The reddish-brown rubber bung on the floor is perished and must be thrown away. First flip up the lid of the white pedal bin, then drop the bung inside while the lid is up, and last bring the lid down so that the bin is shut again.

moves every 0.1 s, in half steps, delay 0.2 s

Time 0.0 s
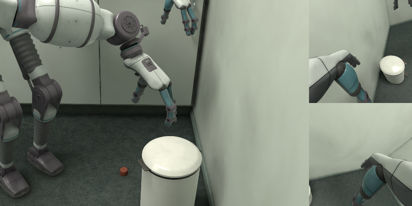C534 R509674505500600499575499434119t521486652i530630654m506630655e389581477 L531675655500600500425500567119t521513652i530370654m506370654e421663720

hold
L503496477505494502500t500497501i500503501m500504500
L510490443511484506500t500493501i500507501m500507500
L512484407518476507500t500490501i500510501m500510500
L508484389523472503500t500489500i500510500m500510500e585520419
L494486382524472496500t500490500i500509500m500511500e570522410
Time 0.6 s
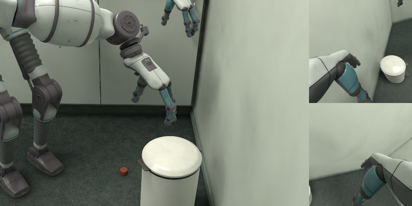C534 R509673505500600499575499434119t521486652i530630654m506630655e388581476 L532673648497600505421495561112t522508653i530377655m506375654e426664718

L481488382526474489500t500490500i500510500m500511500e552522409
L467496386522478481500t500490500i500510500m500511500
L458504390522480475500t500489500i500510500m500511500
L449514398518482470500t500489500i500510500m500511500
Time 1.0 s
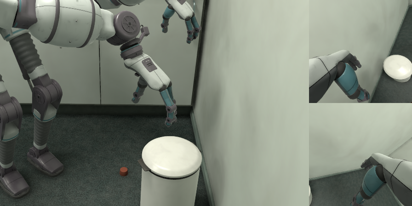C534 R509674505500600499575499434119t521486652i530630654m506630655e389581477 L530671626498598521411489544086t522495653i530390655m506389654e440668701

L441520406516486467500t500501500i500499500m500501500
L433530416511488465500t500491500i500506500m500503500
L427540423508490464500t500501500i500502500m500502500e446518478
L423550429504492463500t500496500i500504500m500505500e439514490
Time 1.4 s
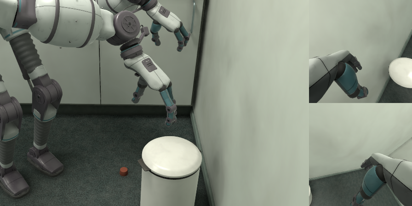C534 R509674505500600500575500434119t521486652i530630654m506630655e389581477 L521673606515593534405503532069t522487653i530397655m506398655e438672687

L424558435501496462500t500499500i500502500m500501500e435512500
L421566441494498461500t501484498i500511498m500504499e427508508
L423574449488498464500t500499500i500502500m500502500e431506517
L424578457483500466500t500499500i500501500e437500521
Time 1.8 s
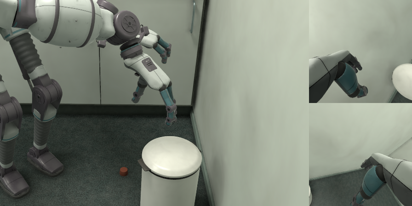C534 R509674505500600500575499434119t521486652i530630654m506630655e389581477 L506683592536586536408527527060t522482653i530402655m506402655e426676684

L429582463477500468500t499505501i500496501e445498524
L435584467475502472500e456496524
L444584472470504476500i500499500e468496521
L452582475467506480500e476496519
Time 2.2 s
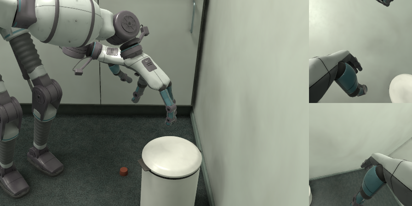C534 R509673505500600499575499434119t521486652i530630654m506630655e389581477 L492698583556579526417551521055t521479653i530404655m506404654e414676687

L458580479464506483500e485498515
L467570484466506487500
L475560489470506491500
L486538493481504495500
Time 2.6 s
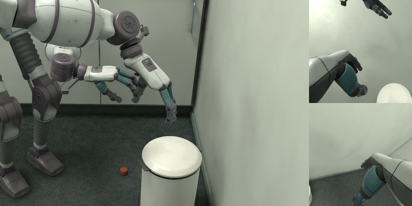C534 R509673505500600499575499434119t521486652i530630654m506630655e389581477 L482714577567574506426566511056t521480654i530404655m506404654e408676690

L494518496490502498500
hold
hold
hold
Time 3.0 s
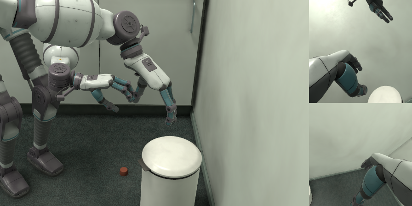C534 R509673505500600499575499434119t521486652i530630654m506630655e389581476 L480720575570572496428570504056t521480654i530404655m506404654e408675691

R498506501 L498506501501500502500
R499520503e497530499 L497518503e499514503
R497538503501500502500e496556495 L495534504e499530503
R496554502e495574493 L497548503e497544503
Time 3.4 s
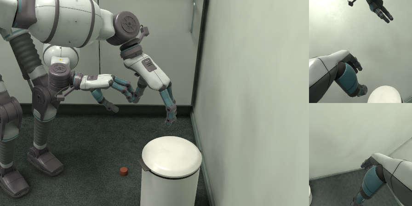C534 R509674505500600499575499434119t521486652i530630654m506630655e389582477 L480721575569572496428569504056t521480654i530404655m506404654e408675691

R499554498e495572493 L500552500500500500500e497546499
R499554498e496570495 L500554500e498546496
R500552500e496566495 L500550500e498544496
R502542499e498558495 L502542499e499542498
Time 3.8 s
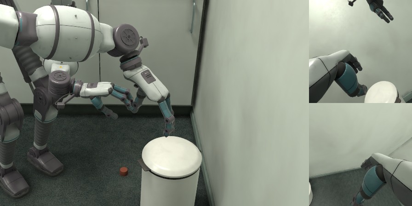C534 R509685505499600500575501434119t521486652i530630654m506630655e388594476 L479731576569573496428569504056t521480654i530404655m506404654e407682692

R502540499e498554495 L502540499e500542500
R500540500e498554495 L502542499e500542500
R500542500e498554495 L500544500e499542498
R500542500e498554496 L501542497e501542497
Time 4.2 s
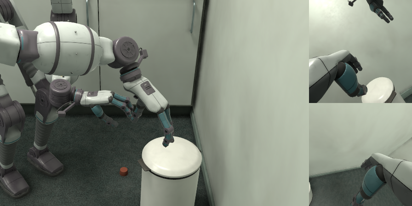C534 R509693505500600500575500434119t521486652i530630654m506630655e387607475 L479739576569573496428569504056t521480654i530404655m506404654e407691691

R502542499e498554496 L501542497e501542497
R502542499e498556496 L502542499e501542497
R502542499e498556496 L500544500e500542500
R502540499e498556496 L502542499e506542499
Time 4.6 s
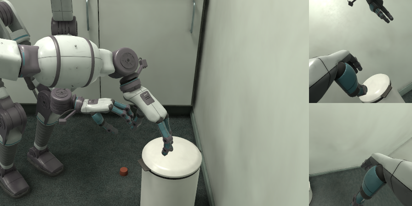C534 R509702505500600500575500434119t521486652i530630654m506630655e387617474 L479749576569573496428569504056t521480654i530404655m506404654e407700691

R502536499499500498500e498552495 L503536497e529542502
R502524499e496544495 L503524497499500498500e554536505
Re497526497 L504512498e552520503
Le529504501
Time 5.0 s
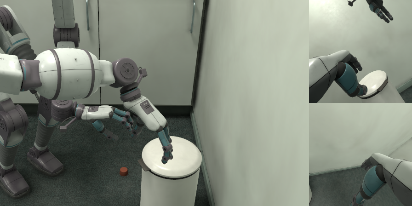C534 R509709505500600500575500434119t521486652i530630654m506630655e387629473 L479756575569572496428569504056t521480654i530404655m506404654e409708691

hold
hold
hold
hold
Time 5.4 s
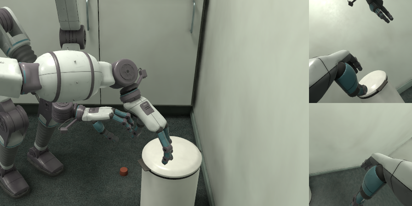C534 R509710505500600500575499434119t521486652i530630654m506630655e386632473 L480757575570572496428570504056t521480654i530404655m506404654e416710692

R500500500 L512524473499500494500e527510466
L527550447499498487500e549516428
L545572428500498480500e553520396
R501502497 L550580430500498476500e537516385
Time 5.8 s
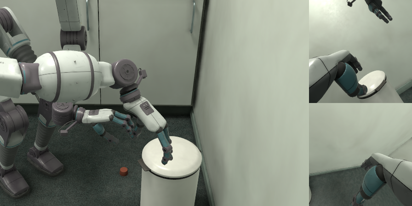C534 R509710505500600499575499434119t521486652i530630654m506630655e386632473 L480758574570571496429570504056t521480654i530404655m506404654e417711690

L550582439499498472500e528512381
L549580452499500472500
L552566484498500477500
R501502502 L555546515499500483500
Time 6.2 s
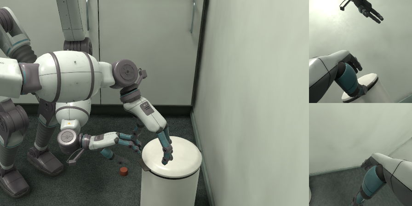C534 R509710505500600500575499434119t521486652i530630654m506630655e386632473 L490773560582558497442582502056t521480654i530404655m506404655e426714667

L551516532500500491500
L537490525
L523460514
L512440508
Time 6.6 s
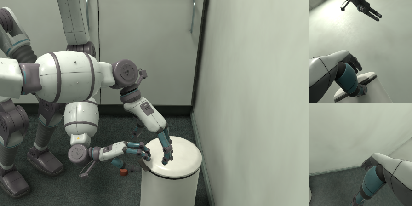C534 R509710505500600500575499434119t521486652i530630654m506630655e386632473 L502781561589545496455589502056t521480654i530404655m506404654e431714656

R500500500 L511414506501500502500
L519396509499500503500e504494568
L530384513499500503500t500499499
L535386520499500503500t500498499
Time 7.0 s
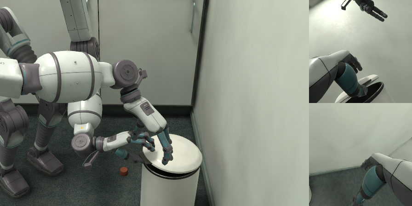C534 R510711505500600500575500434119t521486652i530630654m506630655e386632473 L505771562588547496453588502057t521481654i530404655m506404654e434713665

L543388523501500502500
L551394526
L561398530500500500500t500497500e542480551
L568406536499500503500e549476551
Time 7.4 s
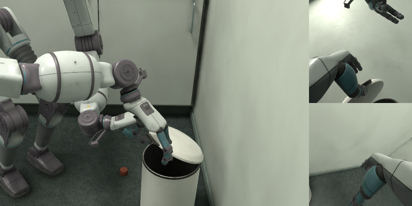C534 R509710505500600500575500434119t521486652i530630654m506630655e386632473 L511748566587550496450587502058t521482653i530404655m506404654e436711678

L575414541
L582422543501500502500t500497500
L587432545501500502500
L593438547e554468544
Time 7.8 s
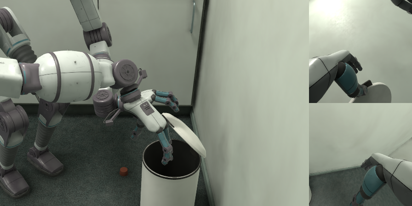C534 R509710505500600500575500434119t521486652i530630654m506630655e386632473 L527727574586552496448586502056t521481653i530404655m506404654e445707688

L595450552499500503500e557464545
L598460553e553462542
L592472549499500503500e546466535
L582480543e539470529
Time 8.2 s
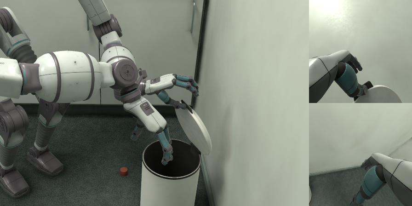C534 R509711505500600500575500434119t521486652i530630654m506630655e386632473 L543717582585553497447585502055t522480653i530404655m506404654e455701697

L565490533501500502500e529476522
L551496526t499500500
L529500516
Lt500501500
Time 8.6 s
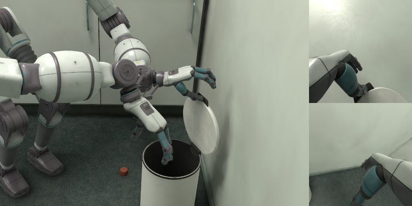C534 R510710505500600500575500434119t521486652i530630654m506630655e386632473 L561713591584555496445584502055t522479653i530404655m506404655e463694703

hold
Lt500501500
L500500500t500501500
L487506499t500502500i500499500m500499500
L452518495498496501500
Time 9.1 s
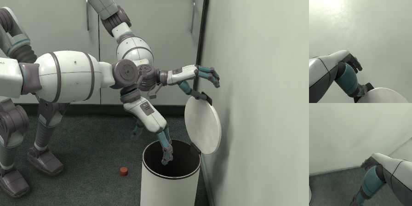C534 R509711505500600500575500434119t521486652i530630654m506630655e386632473 L563713592584555497445584502055t521480653i530404655m506404655e465693704

L416536493497492503500
L402550495499490507500e439534485
L404562501498488510500e440530487
L411574506499488512500e440528487
